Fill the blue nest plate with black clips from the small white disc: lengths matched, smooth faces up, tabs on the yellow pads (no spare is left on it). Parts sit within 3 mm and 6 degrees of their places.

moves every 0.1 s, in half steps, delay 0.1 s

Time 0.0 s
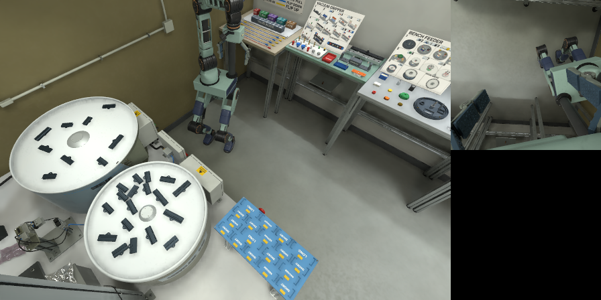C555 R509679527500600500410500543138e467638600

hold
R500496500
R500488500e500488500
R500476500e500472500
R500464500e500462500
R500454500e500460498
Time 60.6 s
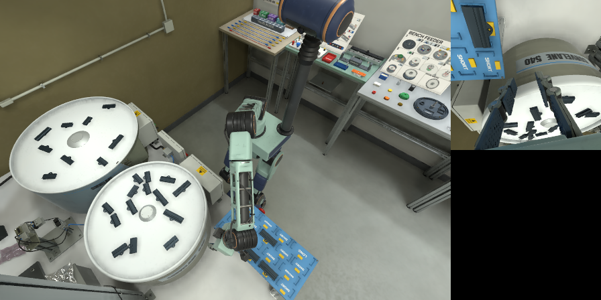C555 R478739307462591518457500410040e510636371

R382486497500460504500
R380488497500458504500
R378488495500458504500
R378490497500458504500e439498534
R380492497500458504500
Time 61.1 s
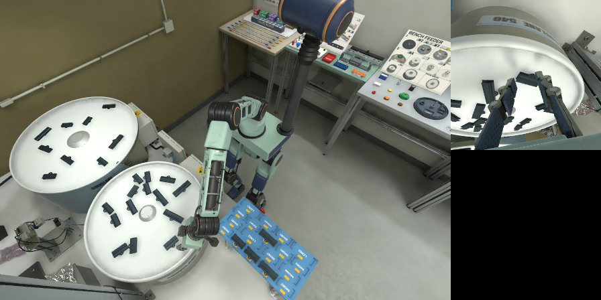C555 R445736306455589503494500400040e497632379

R380494497498458504500
R380494495498458504500
R380494495498458504500
R380498495498458502500
R384500497496462502500
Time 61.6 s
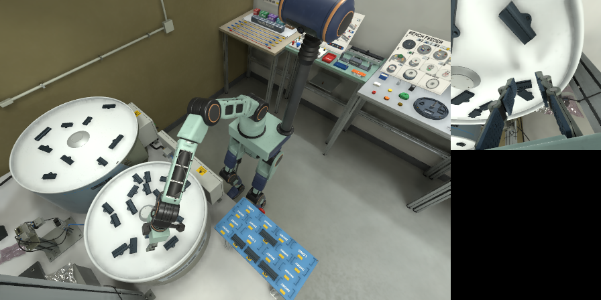C555 R409734305455588483537501407040e475638390

R400502496496466504500
R422504496496472504500
R438506496498478502500
R454508497498484502500
R472512499498490502500
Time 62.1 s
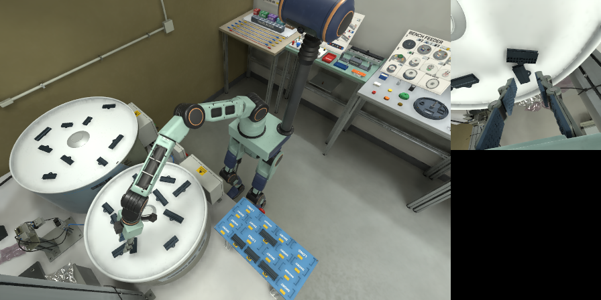C555 R389735305459587472557500418040e464648395

R486510500498494500500
hold
hold
hold
hold
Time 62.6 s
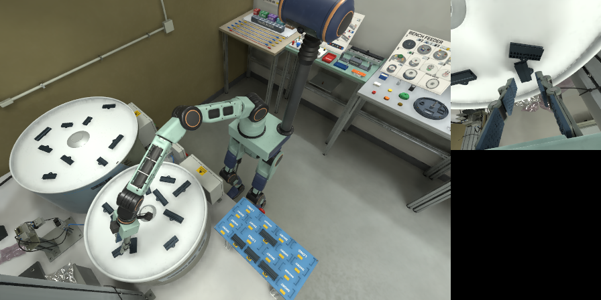C555 R386737305460587470560500420040e461652396

R488514488500500500509
R475526479
R473536479
R478530485
R488522492
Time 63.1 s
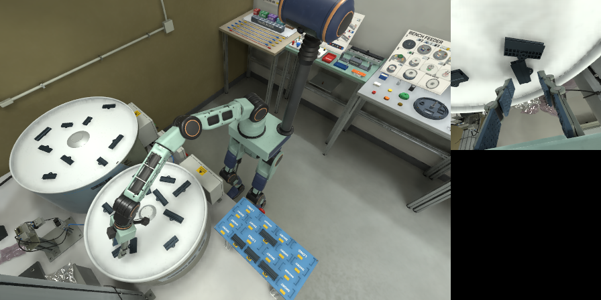C555 R382742301461587470560500420049e460660392

R496518496
R500512500
R500508500
hold
hold
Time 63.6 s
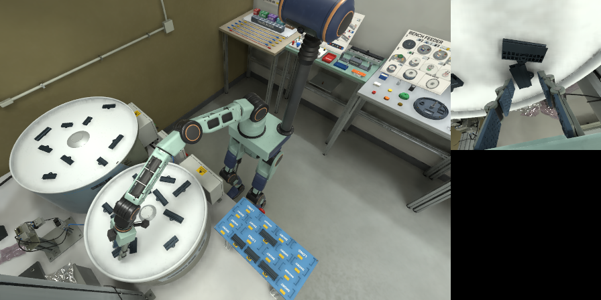C555 R381746300460587470560500420049e460665390

hold
R500500500500500500483
hold
hold
hold
hold
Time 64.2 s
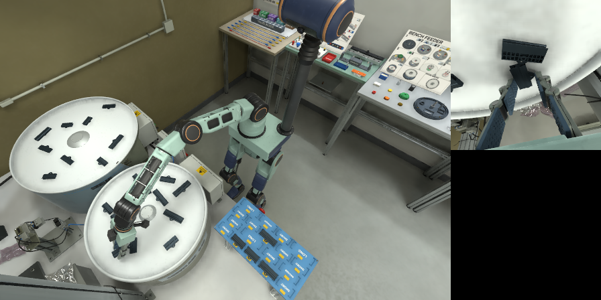C555 R381746300460587470560500420037e460665390

hold
R500498500500500500494
R500490500
R500480500
R504470502500502500500
R512464504500504500500
R538462507500514500500
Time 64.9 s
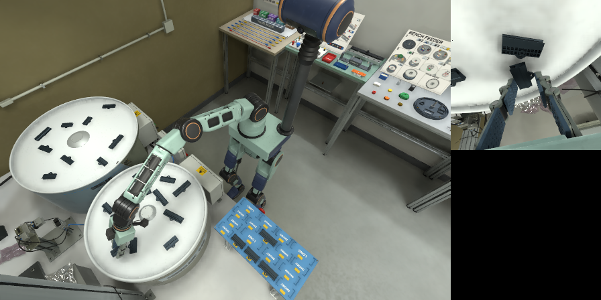C555 R382740301460586470559500419037e461661391

R566466512500524500500
R594472516502534500500
R611478519502540498500
R615486523502542498500
R617490523502544498500
